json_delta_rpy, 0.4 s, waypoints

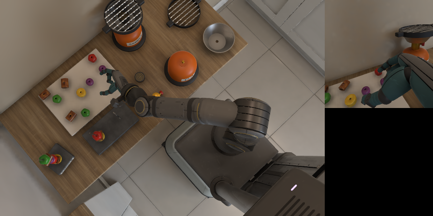R 500 237 129, 50 62 -60, 78 -63 0, 39, tips 13 4 105, 13 74 106, 5 36 62. Base. Camera 182 243 1084, 12 -11 -99, -66 -75 0

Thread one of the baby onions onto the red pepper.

{"arm": {"position": {"x": 36.3, "y": -9.2, "z": -66.1}, "rotation": {"roll": 0.1, "pitch": -0.2, "yaw": -1.2}, "thumb": {"thumb_x": 0.3, "thumb_y": -0.8, "thumb_z": -0.1}, "index": {"index_x": 0.0, "index_y": 0.2, "index_z": 0.0}, "middle": {"middle_x": 0.0, "middle_y": 0.0, "middle_z": 0.1}}, "base": {"forward": -0.4, "left": 0.6, "turn_left": 0.0}}
